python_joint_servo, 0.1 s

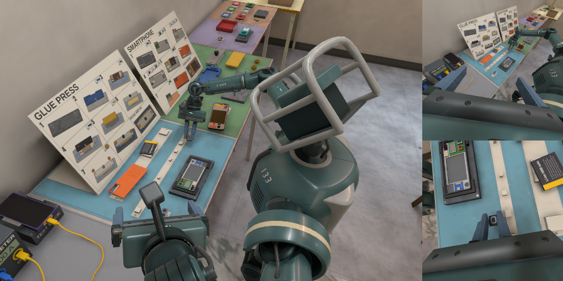R joints 83 69 -96 82 -60 72 -82, 468 -352 54, -1 51 -86, 100 -3 -3, 19. L joints 58 96 0 108 -36 86 -24, 293 314 492, 47 -72 -50, -87 -48 -12, 110. Torso joints 488. Base. Camera 138 585 932, 18 -72 -67, -96 -27 4
right.servo_j([1.443, 1.196, -1.673, 1.440, -1.040, 1.259, -1.431])
right.gripper.move(0.019)
left.servo_j([1.004, 1.672, 0.009, 1.883, -0.634, 1.497, -0.425])
left.gripper.move(0.110)
torso.move(0.488)
base.move(0.000, 0.000, 0.000)

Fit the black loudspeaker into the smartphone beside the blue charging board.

right.servo_j([1.378, 1.285, -1.641, 1.602, -0.908, 1.186, -1.406])
right.gripper.move(0.017)
left.servo_j([1.002, 1.672, 0.010, 1.883, -0.634, 1.496, -0.426])
